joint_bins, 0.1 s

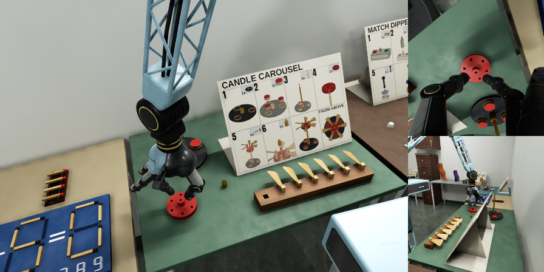R joints -50 43 -4 114 8 21 -21, 470 449 74, 3 4 -100, 49 87 5, 29, tips 0 -28 175, 30 122 159, 0 25 178, -30 125 157. Torso joints 577. Camera -7 419 653, 76 -9 -64, -20 -97 -10

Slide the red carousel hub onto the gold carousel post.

128 129 128 128 128 127 128 50 128 128 128 128 128 128 128 128 128 128 128 128 128
